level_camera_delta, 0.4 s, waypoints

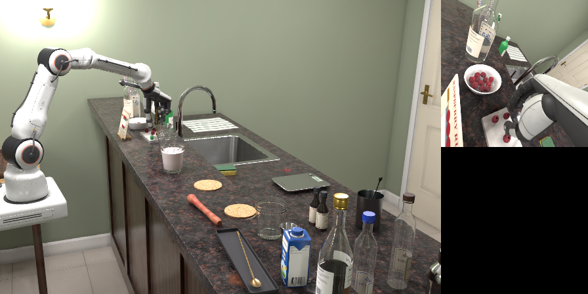R -308 587 2288, 0 100 0, 43 0 90, 44, tips 21 34 177, 34 99 178, 9 99 178, -14 57 94, -30 56 84. Base. Camera 647, 0 29 96, 100 -1 0

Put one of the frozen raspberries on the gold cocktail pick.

R500502500500501500501t500500501i500500500r500500500l500500500
